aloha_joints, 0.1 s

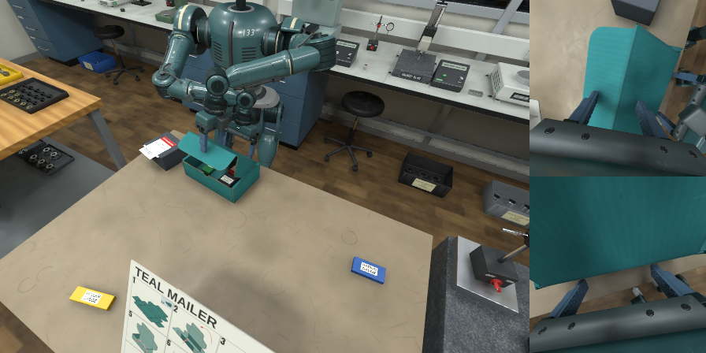R joints 74 -6 -93 90 -124 97 114, 394 103 59, 33 -10 -94, -30 -95 0, 110. L joints 109 26 -109 92 -77 68 -46, 511 68 183, 14 -13 -98, -93 31 -18, 66. Torso joints 435. Base. Camera 1072 399 719, -65 -17 -74, -29 96 3
[1.903, 0.449, -1.908, 1.603, -1.342, 1.195, -0.805, 0.60, 1.291, -0.108, -1.621, 1.574, -2.168, 1.698, 1.984, 1.00, 0.435, 0.000, 0.000, 0.000]

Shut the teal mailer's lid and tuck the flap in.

[1.840, 0.386, -1.906, 1.465, -1.280, 1.254, -0.888, 0.51, 1.291, -0.109, -1.621, 1.573, -2.168, 1.697, 1.983, 1.00, 0.435, 0.000, 0.000, 0.000]
